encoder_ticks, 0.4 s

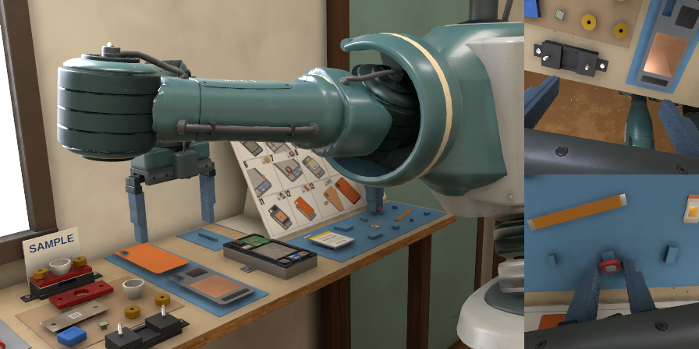R joints 86 63 -104 109 -97 75 37, 415 -300 21, -1 0 -100, -17 99 0, 27. L joints 126 79 -121 129 -83 89 -132, 334 322 154, 0 0 -100, 0 -100 0, 110. Torso joints 354. Base. Camera -340 779 415, 71 -67 -23, -69 -72 -4
3031,2766,866,3288,945,2903,2470,27,3481,2949,669,3511,1109,3063,542,110,354,0,0,2048

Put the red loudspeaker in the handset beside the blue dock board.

3028,2766,866,3287,943,2901,2470,24,3481,2949,669,3511,1109,3063,542,110,354,0,0,2048
